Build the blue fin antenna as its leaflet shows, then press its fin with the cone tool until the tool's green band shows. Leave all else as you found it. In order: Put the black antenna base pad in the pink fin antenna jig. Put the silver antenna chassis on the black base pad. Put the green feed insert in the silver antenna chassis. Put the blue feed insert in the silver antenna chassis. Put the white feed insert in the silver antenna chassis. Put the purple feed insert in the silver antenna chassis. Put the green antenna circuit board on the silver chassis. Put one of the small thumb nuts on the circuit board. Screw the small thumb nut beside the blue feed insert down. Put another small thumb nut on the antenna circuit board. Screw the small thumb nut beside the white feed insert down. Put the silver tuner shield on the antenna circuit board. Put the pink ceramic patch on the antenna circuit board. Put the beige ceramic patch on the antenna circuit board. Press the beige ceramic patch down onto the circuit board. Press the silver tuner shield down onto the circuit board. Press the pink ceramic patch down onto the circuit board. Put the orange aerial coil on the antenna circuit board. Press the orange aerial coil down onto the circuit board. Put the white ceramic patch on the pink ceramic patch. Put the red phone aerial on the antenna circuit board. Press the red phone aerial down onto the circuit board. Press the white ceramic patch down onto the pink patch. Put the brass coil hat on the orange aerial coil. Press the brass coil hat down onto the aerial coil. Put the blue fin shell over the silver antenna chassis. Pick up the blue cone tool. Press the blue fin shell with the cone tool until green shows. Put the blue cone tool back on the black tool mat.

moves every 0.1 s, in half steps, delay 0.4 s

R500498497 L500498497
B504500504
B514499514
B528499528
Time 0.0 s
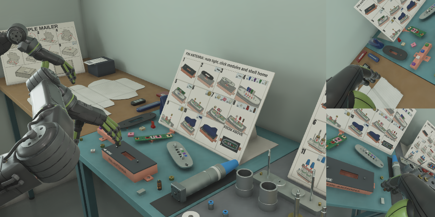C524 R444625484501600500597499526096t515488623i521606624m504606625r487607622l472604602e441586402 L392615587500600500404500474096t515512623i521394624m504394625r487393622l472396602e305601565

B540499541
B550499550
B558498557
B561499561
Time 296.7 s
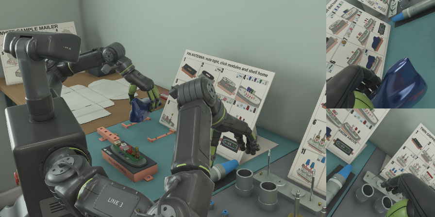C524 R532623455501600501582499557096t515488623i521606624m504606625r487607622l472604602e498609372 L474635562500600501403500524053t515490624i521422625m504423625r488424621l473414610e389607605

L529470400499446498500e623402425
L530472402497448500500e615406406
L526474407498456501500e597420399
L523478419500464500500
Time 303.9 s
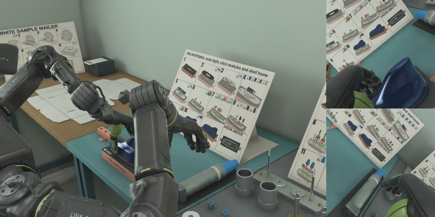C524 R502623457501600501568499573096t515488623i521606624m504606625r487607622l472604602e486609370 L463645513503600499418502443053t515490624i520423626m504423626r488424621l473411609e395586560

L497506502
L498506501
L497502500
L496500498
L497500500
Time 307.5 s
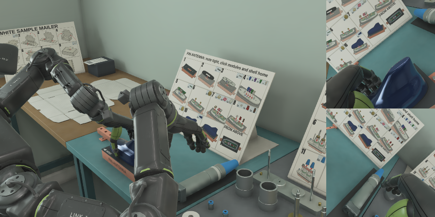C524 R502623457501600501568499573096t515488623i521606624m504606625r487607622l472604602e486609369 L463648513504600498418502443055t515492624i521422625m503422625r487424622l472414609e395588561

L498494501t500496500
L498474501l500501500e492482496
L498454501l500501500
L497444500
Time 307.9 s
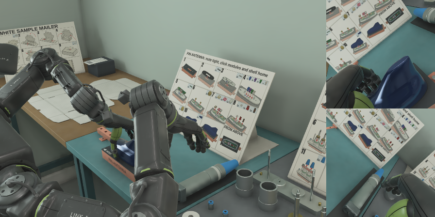C524 R502623457501600501568499573096t515488623i521606624m504606625r487607622l472604602e486609370 L462648513503600498418502443064t515494624i521415625m503415625r487415622l473413610e395589561

L497448500
L497466500
hold
L498498501
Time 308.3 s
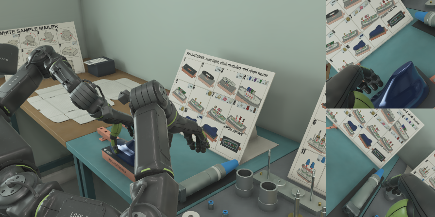C524 R502623457501600501568499573096t515488623i521606624m504606625r487607622l472604602e486609370 L463642513504600498418502443061t515491624i521415625m504415625r487415622l472413610e393584560

hold
L498496501
L497486500
L497472500
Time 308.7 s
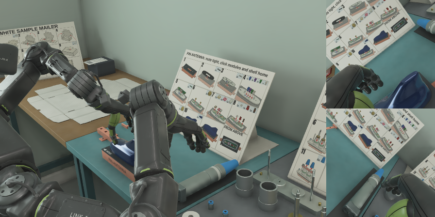C524 R502623457501600501568499573096t515488623i521606624m504606625r487607622l472604602e486609370 L462636513503600498418502443061t515491624i521415625m504415625r487415622l472413609e392583559

L497460500
L497454500
L497460500
L496470501e492484493
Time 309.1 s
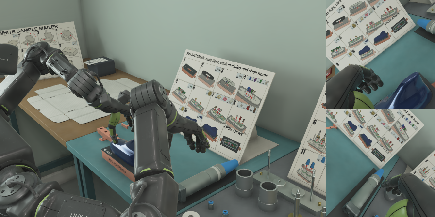C524 R502623457501600501568499573096t515488623i521606624m504606625r487607622l472604602e486609370 L462634512503600498418502443061t515491624i521415625m504415625r487415622l472413609e392582559

L497482500e494488495
hold
hold
hold
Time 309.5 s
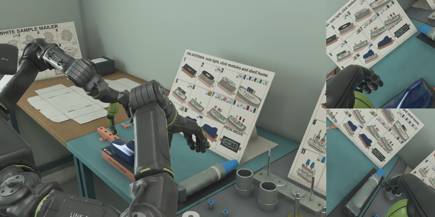C524 R502623457501600501568499573096t515488623i521606624m504606625r487607622l472604602e486609370 L462626512503600498418502443061t515491624i521415625m504415625r487415622l472413609e390578558

B502496500
B507485500
B512471500
B515464500
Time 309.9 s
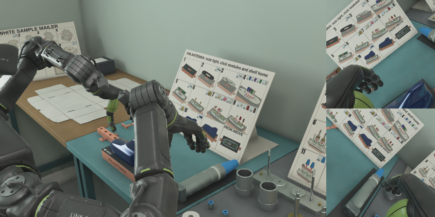C524 R502623457501600501568499573096t515488623i521606624m504606625r487607622l472604602e486609370 L462625512503600498418502443061t515491624i521415625m504415625r487415622l472413609e390578557

B514467500
B509479500
hold
hold
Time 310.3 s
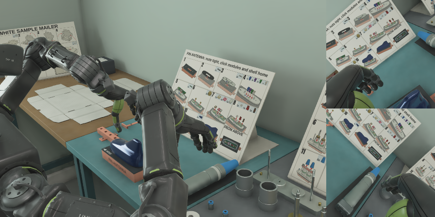C524 R511623452501600501568499573096t515488623i521606624m504606625r487607622l472604602e495609364 L472625507504600498418502443061t515491624i521415625m504415625r487415622l472413609e399578552

hold
hold
hold
hold
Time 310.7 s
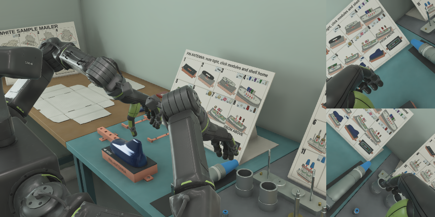C524 R516623449501600501568499573096t515488623i521606624m504606625r487607622l472604602e501608362 L477625504504600498418502443061t515491624i521415625m504415625r487415622l472413609e403578549

hold
hold
L493500483500510500500t500502500i500498500m500498500r500498500l500498500
L495502462500522500500
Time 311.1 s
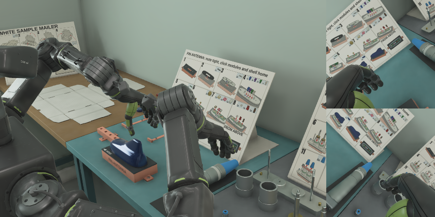C524 R517623449501600501568499573096t515488623i521606624m504606625r487607622l472604602e500609361 L477625504503600498418502443061t515491624i521415625m504415625r487415622l472413609e404578549

R499498498 L503508443500536500500r500498500
L513512433500550500500
R498498501 L530514436501560502500
L547514446501566502500
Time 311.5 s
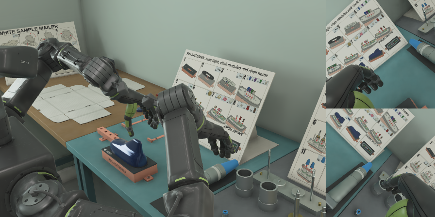C524 R517623449501600501568499573096t515488623i521606624m504606625r487607622l472604602e500609361 L476625500503600498414502450064t515492624i521414625m504414625r487414622l472411609e405578549

L561514458500568500500e539544496
L566514469500570500500e541550495
L570514477502570499500e546556489
L574516479500570497500e554560478
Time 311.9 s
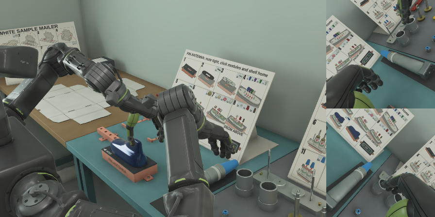C524 R517623449501600501568499573096t515488623i521606624m504606625r487607622l472604602e500609361 L483628486501600498401501490065t515493624i521414625m504413625r487413622l472411609e413584547

L576522479500568497500
L577526476500566497500
L566536479500558497500
L550540484500546497500e547540446
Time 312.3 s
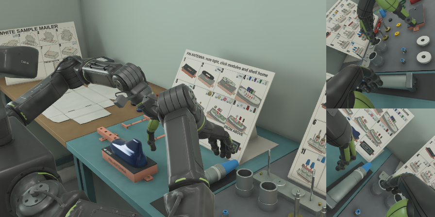C524 R517623449501600501568499573096t515488623i521606624m504606625r487607622l472604602e500609361 L498632480500600499409500541065t515493624i521414625m504413625r487413622l472411609e423595544

L529540492502530499500e523512464
L510534497500516497500e511504485
L500518500500506497500e505504496
hold
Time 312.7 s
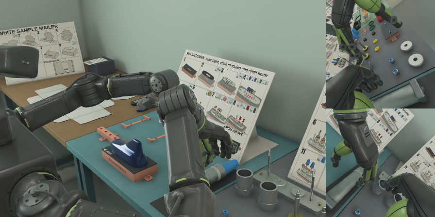C524 R517623449501600501568499573096t515488623i521606624m504606625r487607622l472604602e500609361 L513640476500600499434500575065t515493624i521414625m504413625r487413622l472411609e436607532

hold
hold
L498514501
L500532500
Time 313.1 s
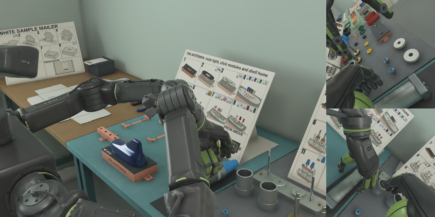C524 R517623449501600501568499573096t515488623i521606624m504606625r487607622l472604602e500608361 L515644475500600500440500580065t515493624i521414625m504413625r487413622l472411609e437608531

L498538501
L497532500
L497524500
L497516500
hold
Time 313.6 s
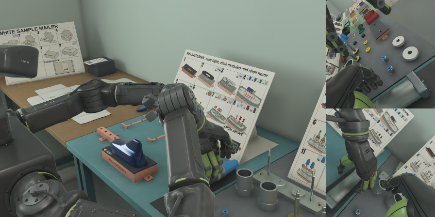C524 R517623449501600501568499573096t515488623i521606624m504606625r487607622l472604602e500608361 L515649475500600500440500580065t515493624i521414625m504413625r487413622l472411609e437611531

hold
hold
hold
hold
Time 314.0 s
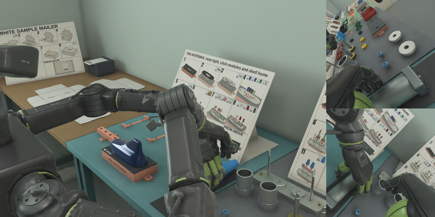C524 R517623449501600501568499573096t515488623i521606624m504606625r487607622l472604602e500608361 L515654475500600500440500580065t515493624i521414625m504413625r487413622l472411609e437613532

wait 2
Lt500494500i500505500m500505500r500505500l500503500
hold
Li500505500m500505500r500505500l500503500
Lt500495500i500505500m500505500r500505500l500504500
Lt500496500i500505500m500505500r500505500l500504500
Lt500496500i500505500m500505500r500505500l500504500
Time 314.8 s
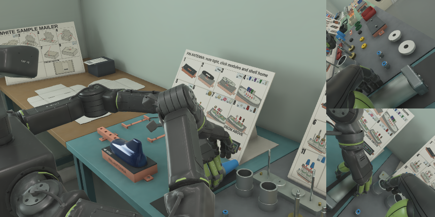C524 R517623449501600501568499573096t515488623i521606624m504606625r487607622l472604602e500608361 L515654475500600500440500580058t515489624i521417625m504416625r487416622l472414610e437613532

Lt500496500i500505500m500505500r500505500l500504500
Lt500496500i500505500m500505500r500505500l500504500
Lt500496500i500505500m500505500r500505500l500504500
Lt500496500i501500500m499500500r500505500l500504500
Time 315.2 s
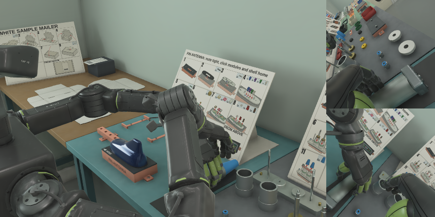C524 R517623449501600501568499573096t515488623i521606624m504606625r487607622l472604602e500608361 L515654475500600500440500580047t515484624i521423625m504422625r487422622l472418609e437613532

Lt501485498i500508499m500503499r500502499l500507500
Lt502469491i500516496m500508497r500504499
Lt504457483i499524493m500513496r501507498
Lr501506499
L497492500t504458482i499525492m500515496r501507499l500503500
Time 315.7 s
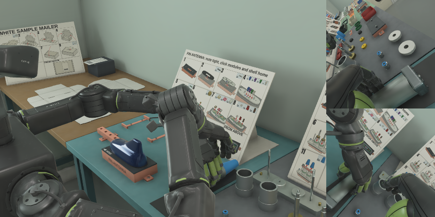C524 R517623449501600501568499573096t515488623i521606624m504606625r487607622l472604602e500608361 L515654475500600500440500580041t515482624i521426626m504425625r487427622l472424609e437613532

L497484500t504458483
L497476500i500526492e499480496
L497470500
L498462501
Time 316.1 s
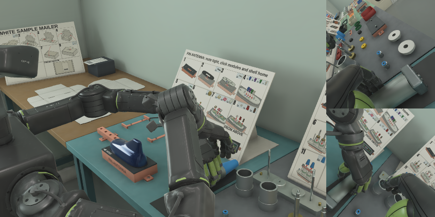C524 R517623449501600501568499573096t515488623i521606624m504606625r487607622l472604602e500608361 L515654475500600500440500580037t515478624i521427625m504426625r488426622l472429609e437613532

L497460500
L497470500
L497484500
hold
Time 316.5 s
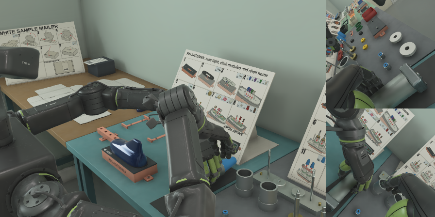C524 R517623449501600501568499573096t515488623i521606624m504606625r487607622l472604602e500609361 L515651475500600500440500580037t517479624i521427625m503427625r488427622l472431610e437610531

hold
hold
Lt501458482m501512496r500506499l501501500
hold
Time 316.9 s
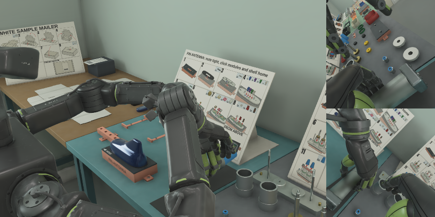C524 R517623449501600501568499573096t515488623i521606624m504606625r487607622l472604602e500609361 L515646475500600500440500580036t517479624i522427625m503428625r488428622l472431610e437608531

hold
L496482501t501460483m501513496r500507498
L496460501
L492440506495494506500e495464494
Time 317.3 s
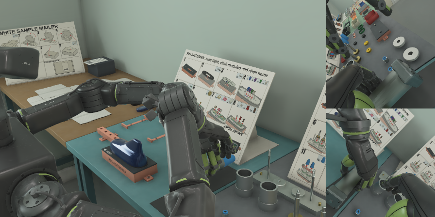C524 R517623449501600501568499573096t515488623i521606624m504606625r487607622l472604602e500609361 L515646475500600500440500580033t517477624i522429625m503428625r488428622l472432609e437608531

L485432511486488515500e492456496
L474426522478480521500
L462424530470474527500
L455426537464470529500
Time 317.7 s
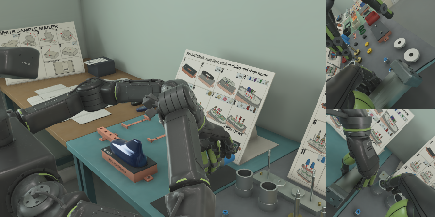C524 R517623449501600501568499573096t515488623i521606624m504606625r487607622l472604602e500609361 L515641475500600499439501579033t517477624i522429625m504428625r487429621l473432610e436605530

L453434537461470528500
L449440535459470525500
L449442532458470523500t500460483i498522493r501506499
L449444532458470521500
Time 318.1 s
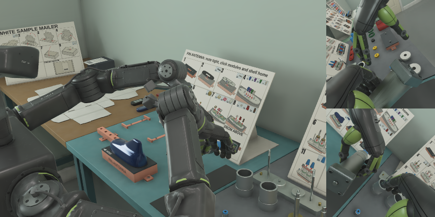C524 R517623449501600501568499573096t515488623i521606624m504606625r487607622l472604602e500609361 L508626479485597480427503568033t517477624i522430625m504428625r487429621l473432610e431600536

L448444530457470519500
L448444530455470516500
L447442529452470513500e424520555
L444440531453470510500e414518552
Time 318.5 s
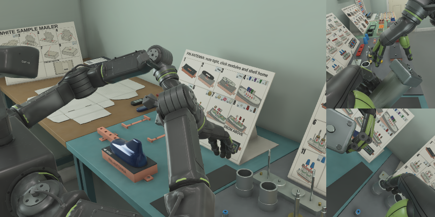C524 R517623449501600501568499573096t515488623i521606624m504606625r487607622l472604602e500609361 L498614485477582447413506548033t516477624i521430625m504428625r487429621l473432610e420603550

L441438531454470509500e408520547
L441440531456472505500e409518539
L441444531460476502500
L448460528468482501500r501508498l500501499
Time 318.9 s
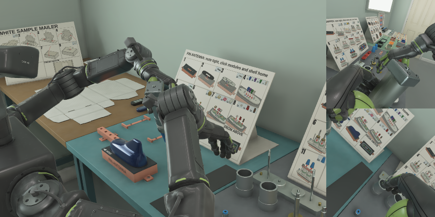C524 R517623449501600501568499573096t515488623i521606624m504606625r487607622l472604602e500609361 L487601491485556419403509524032t515476624i520430625m504429625r487428622l473432610e403608562

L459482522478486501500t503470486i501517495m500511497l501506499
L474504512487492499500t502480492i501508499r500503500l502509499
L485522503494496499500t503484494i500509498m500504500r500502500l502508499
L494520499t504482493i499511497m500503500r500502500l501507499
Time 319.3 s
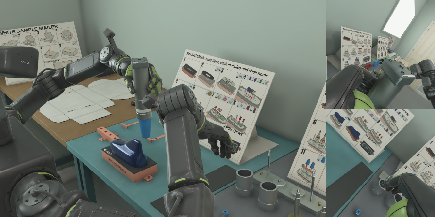C524 R517623449501600501568499573096t515488623i521606624m504606625r487607622l472604602e500609361 L476588497502527404401510501005t515461619i520442621m504438622r488432621l472428610e385612569

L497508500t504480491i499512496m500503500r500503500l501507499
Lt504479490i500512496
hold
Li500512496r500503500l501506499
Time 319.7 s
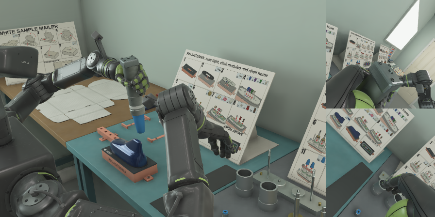C524 R517623449501600501568499573096t515488623i521606624m504606625r487607622l472604602e500609361 L471590499507519402401510494000t514456618i520444622m504445621r488437620l473433609e379616570

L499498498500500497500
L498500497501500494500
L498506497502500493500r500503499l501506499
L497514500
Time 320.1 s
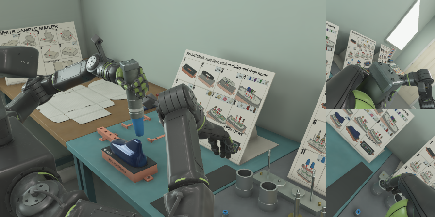C524 R517623449501600501568499573096t515488623i521606624m504606625r487607622l472604602e500609361 L471591499507519402401510495000t514457619i520445622m504447621r488440620l473435609e379616570

L497520500
L497524500
L497526500
L497528500
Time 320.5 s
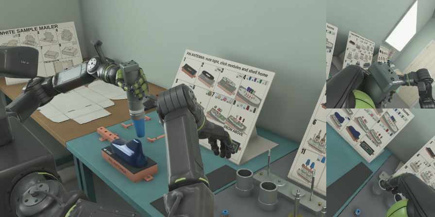C524 R517623449501600501568499573096t515488623i521606624m504606625r487607622l472604602e500609361 L472593498508519402401514495000t514457619i519445622m504447621r488443620l472436608e379618570

L497526500
L497522500t503479491r500501500l501506499e497510500
L497518500e497506500
L497514500e496508501
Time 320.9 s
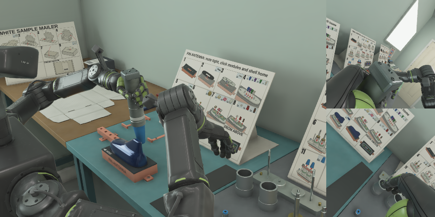C524 R517623449501600501568499573096t515488623i521606624m504606625r487607622l472604602e500609361 L472600498508519402401513495000t514457619i519445622m504447621r488444619l472437608e378622570

L497508500e496504501
Le500498500
hold
hold
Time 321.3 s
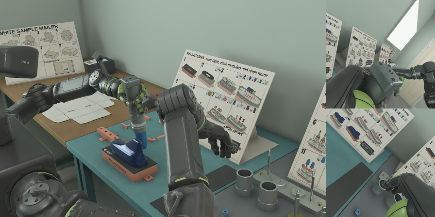C524 R517623449501600501568499573096t515488623i521606624m504606625r487607622l472604602e500609361 L472604498508519402401514495000t514458619i519445622m504447621r488445619l472437608e377625570

L497492500
L496474501
L496452501
L500442500503502500500r500501500l501506499e511462502
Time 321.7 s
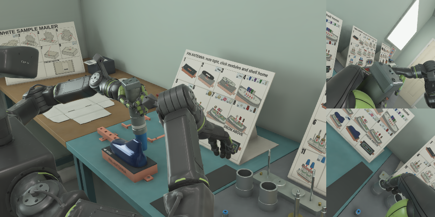C524 R517623449501600501568499573096t515488623i521606624m504606625r487607622l472604602e500609361 L472605498508519402401514495000t514458619i519446622m504447621r488445619l472437608e377625570

L506444501507504500500e522456496
L520466503514508502500
L537494503521510502500t503479491r500501500l501506499
L554520503530516500500
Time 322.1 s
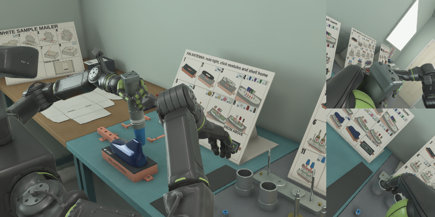C524 R517623449501600501568499573096t515488623i521606624m504606625r487607622l472604602e500609361 L472597498507519402401514495000t514458620i519446622m504448621r488445619l472438608e379620570

L563538501539522499500
L566548499545526497500t502479491l502507498
L565550495550530494500
L559550489553530491500
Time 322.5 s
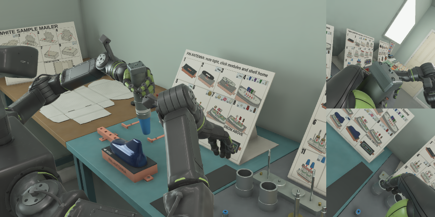C524 R517623449501600501568499573096t515488623i521606624m504606625r487607622l472604602e500609361 L479596499499533406401512506000t515458620i519446622m504448621r488446619l471439608e390615568

L554548483553530488500e582460440
L548546475551530485500e573460437
L545546470550530484500
L540546463550528481500
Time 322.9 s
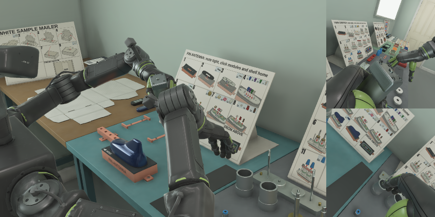C524 R517623449501600501568499573096t515488623i521606624m504606625r487607622l472604602e500609361 L493609499482563425405509531000t515458620i519446622m504448621r488446619l472440608e411610558

L535544457548528477500
L530542449548530475500
L525546442546530471500
L524550438542530469500e525488457
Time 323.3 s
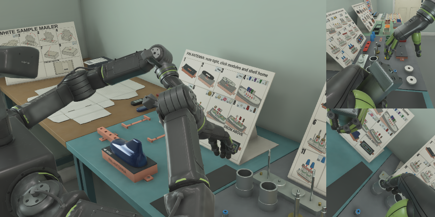C524 R517623449501600501568499573096t515488623i521606624m504606625r487607622l472604602e500609361 L503621494477588458416503554000t515458620i519446622m504448621r488446619l472440608e426604544

L521556437541530468500t501479491r500501500
L516562444536526469500
L511564455530522473500
L504554475517514483500
